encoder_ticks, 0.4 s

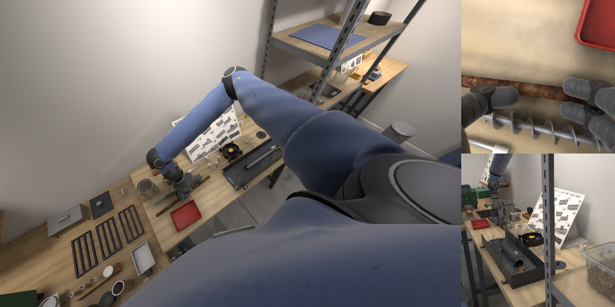R joints 79 8 -119 106 -74 -20 83, 537 33 859, 5 -16 -99, -30 94 -17, 48, tips 0 -33 160, 15 37 163, -15 37 163. Torso joints 921. Base. Head -24 55. Camera 123 -34 1725, 52 -23 -82, -41 -91 0
2943,2138,700,3254,1206,1818,2987,48,0,-33,160,15,37,163,-15,37,163,921,0,0,2048,1776,2672

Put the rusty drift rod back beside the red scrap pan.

2976,2110,666,3264,1220,1841,3019,58,0,-35,159,15,46,164,-15,46,164,921,0,0,2048,1776,2671
